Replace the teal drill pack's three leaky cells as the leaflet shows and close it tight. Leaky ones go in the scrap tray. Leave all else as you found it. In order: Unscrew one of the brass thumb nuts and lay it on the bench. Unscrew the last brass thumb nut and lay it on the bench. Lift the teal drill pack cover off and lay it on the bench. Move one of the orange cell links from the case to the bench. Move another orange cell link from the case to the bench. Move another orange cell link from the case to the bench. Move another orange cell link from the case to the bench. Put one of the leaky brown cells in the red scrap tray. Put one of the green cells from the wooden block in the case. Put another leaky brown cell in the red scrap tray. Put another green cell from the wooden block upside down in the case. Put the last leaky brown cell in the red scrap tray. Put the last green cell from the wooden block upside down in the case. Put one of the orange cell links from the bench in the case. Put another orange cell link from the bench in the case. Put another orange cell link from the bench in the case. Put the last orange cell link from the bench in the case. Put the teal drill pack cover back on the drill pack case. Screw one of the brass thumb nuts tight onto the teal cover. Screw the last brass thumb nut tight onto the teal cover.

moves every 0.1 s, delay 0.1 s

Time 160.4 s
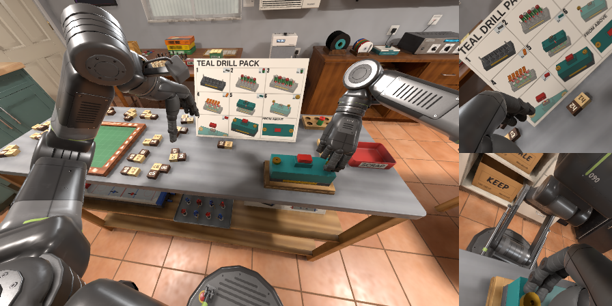C547 R570593318499600500451499413017t515530624i524563625m506561625r489543556l478542551e604546270 L468565334500600499468499405096t515512623i521394624m504394625r487393622l472396602e401567311 E518540

R501499499500502500500i500501500m500502500
R501499499500502500500t500499500i500502500m500502500
R500499499500502500500t500498500i500503500m500503500
R501499498500506500500t500495500i500506500m500508500r500499502l500499501
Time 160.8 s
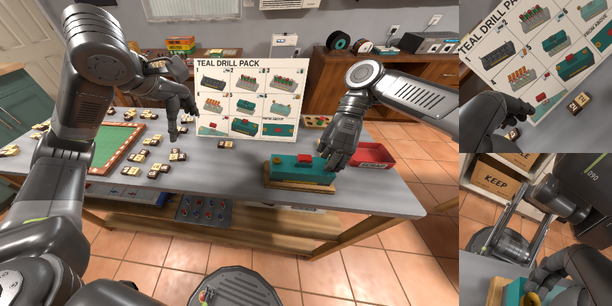C547 R571593318500600500449500414020t515529624i524564625m506563626r489543556l478542551e604546270 L468565334500600499468499405096t515512623i521394624m504394625r487393622l472396602e401567311 E518540

R501499498500513500500r500498506l501498505
R501500499500526500500m500504500r500499505l501499504e514499487
R501499499500543500500r500499503l501498504
R501499499500555500500r500500502l501498503
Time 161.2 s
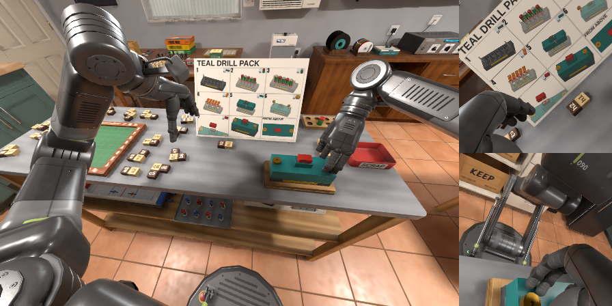C547 R571593318500600500436500423032t515524624i524570625m506571626r490541560l478540555e607546267 L468565334500600499468499405096t515512623i521394624m504394625r487393622l472396602e401567311 E518540

R501499498501560501500e537501458
R500499498501562501500r500500502l500500502
R500499498501562501500r500500502e531491451
R500499499500560501500r500500502l500500501
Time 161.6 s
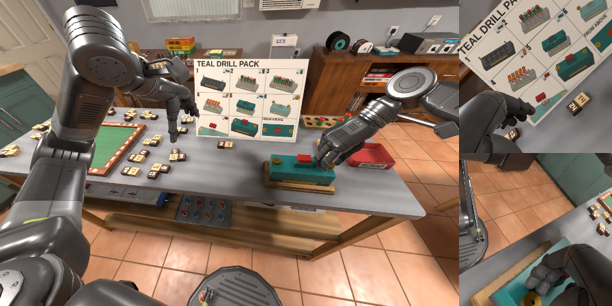C547 R571593318501600500401501486032t515524624i524570625m506570625r490541563l479538557e619546253 L468565334500600499468499405096t515512623i521394624m504394625r487393622l472396602e400568311 E518540

R500499499500557501500m501500500r500500502l501500501e517482460
R500499499501555500500l501501501
R500498499501549500500e504473474
R499499499501545500500r500499501
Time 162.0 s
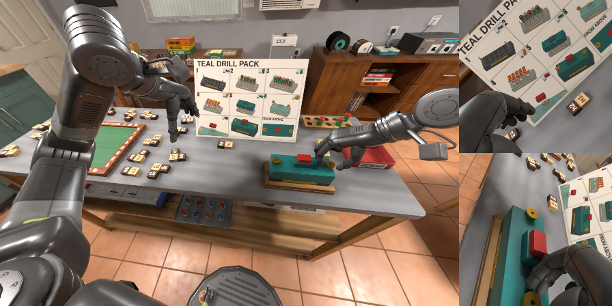C547 R571593318500600499418501558032t515524624i524570625m507570625r490541565l479539559e626540237 L468565334500600499468499405096t515512623i521394624m504394625r487393622l472396602e401568311 E518540

R499499499500542501500
R499499499500541500500
R500499499500541500500m499500500e495489504
R500499499500542500500e496502512
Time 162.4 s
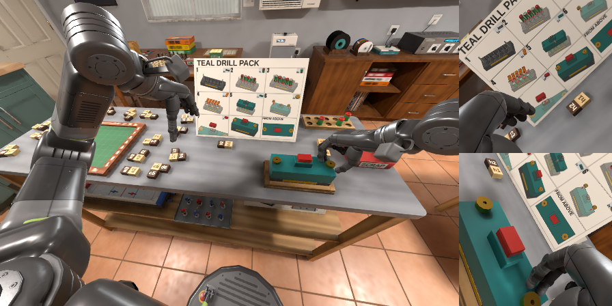C547 R571593318500600500462500592032t515524624i524570625m507570625r490540566l479539559e625530233 L468565334500600499468499405096t515512623i521394624m504394625r487393622l472396602e401567311 E518540

R500499499501547500500
R500499500501551500500
R499498500500555500500e473481538
R499498500500559500500
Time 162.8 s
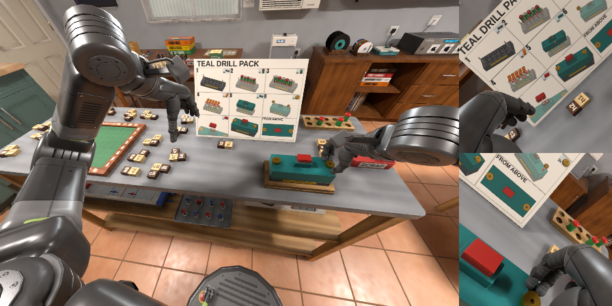C547 R571593318500600500519500598032t515524624i524570625m506570625r490540566l479539559e622529239 L468565335500600499468499405096t515512623i521394624m504394625r487393622l472396602e401568311 E518540

R500498499499562500500e459481547
R500499499499563499500
R500499499499562499500
R500499499499562499500e461498538
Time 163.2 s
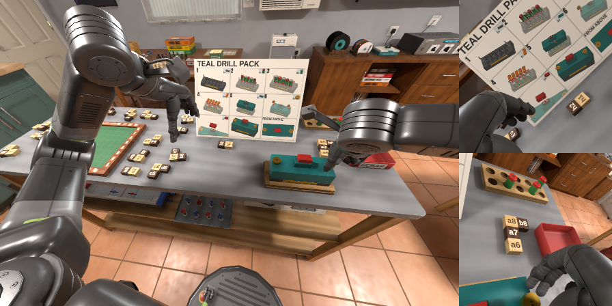C547 R571593318499600500582501557032t515524624i524570625m506570625r490540566l479539559e610523255 L468565334500600499468499405096t515512623i521394624m504394625r487393622l472396602e401568311 E518540

R500500498499562500500e460493531
R500499498499561500500e460490525
R499498498500553500500e465489518
R500498499500541500500e475493512
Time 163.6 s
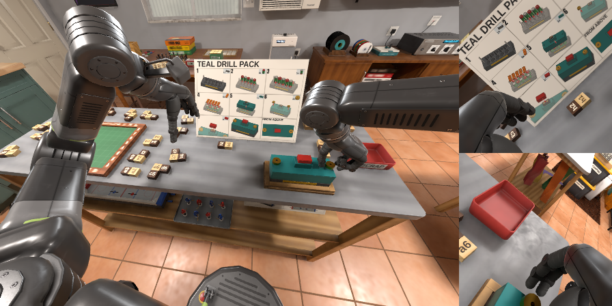C547 R571593318500600500596500472032t515524624i524570625m506570625r490540566l479539559e592520269 L468565334500600499468499405096t515512623i521394624m504394625r487393622l472396602e401568311 E518540

R500498499500525500500
hold
hold
hold
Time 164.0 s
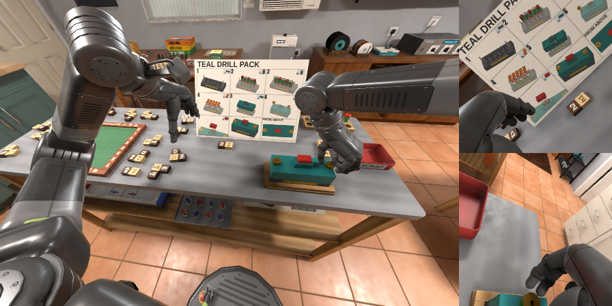C547 R571593318500600500583500444032t515524624i524570625m506570625r490540566l479539559e589519271 L468566334500600499468499405096t515512623i521394624m504394625r487393622l472396602e401568311 E518540

Rt500501500i500499500m500498500
R501500499500499500500t500504500i500495500m500495500
R501500499500498500500
Rt500504500i500495500m500495500
R501499499500498500500t500503500i500495500m500495500
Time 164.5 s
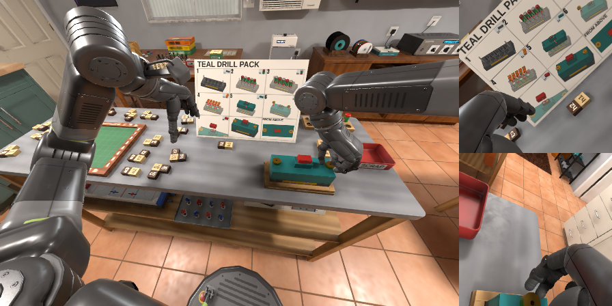C547 R571593318500600500584500445025t515527624i524566625m506566625r490540566l479539559e589520271 L468566334500600499468499405096t515512623i521394624m504394625r487393622l472396602e401568311 E518540

R501498499500496500500t500503500i500495500m500495500
R501499499500491500500t500503500i499495500m500497500
R500499499501483501500t500502500i499499500m500498499
R500499499501470501500t500508498i499497499m500496498r500501498l500500499
